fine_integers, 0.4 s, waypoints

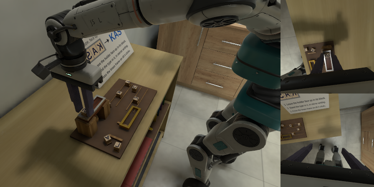R 366 72 297, 0 0 -100, 0 -100 0, 128. L 394 610 115, 0 0 -100, 96 29 0, 30. Base. Camera 34 807 545, 44 -59 -68, -76 -64 5
36580,7196,29678,31414,0,-1,12800,39382,61003,11481,18774,25176,-56,3005,0,0,0

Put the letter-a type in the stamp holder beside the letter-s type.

36566,7183,29684,31416,0,1,12800,35878,60754,13226,21556,22845,-35,3005,-4,0,0
